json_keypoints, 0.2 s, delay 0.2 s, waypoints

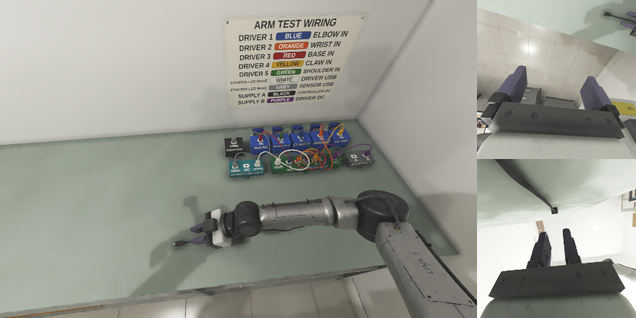R 420 83 881, 3 88 -47, -100 3 0, 24. L 310 366 1218, 0 0 -100, 0 -100 0, 94. Base. Head -10 52. Camera 234 -13 1472, 61 -11 -79, -17 -98 0
{"right": {"points": [416.7, -22.9, 937.4, 441.7, 82.5, 881.5, 398.0, 83.8, 881.3]}, "left": {"points": [310.4, 365.8, 1338.4, 310.3, 308.8, 1218.4, 310.3, 422.8, 1218.5]}, "base": [0.0, 0.0, 0.000], "head": [-0.174, 0.906]}

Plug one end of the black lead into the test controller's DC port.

{"right": {"points": [417.0, -17.8, 930.9, 442.0, 87.3, 874.1, 398.3, 88.3, 873.7]}, "left": {"points": [310.2, 365.5, 1338.6, 310.2, 308.4, 1218.6, 310.1, 422.4, 1218.6]}, "base": [0.7, -0.5, -0.001], "head": [-0.161, 0.907]}
